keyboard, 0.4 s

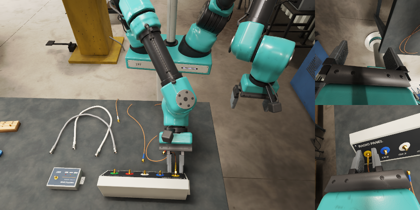R 47 556 256, -3 58 -81, -99 7 9, 22. L 299 484 444, 0 100 0, -99 0 14, 94. Camera 633, -1 74 67, 100 1 0

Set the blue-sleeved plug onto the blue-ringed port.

R> a33 r37 w22 k2 e1 j1 z28
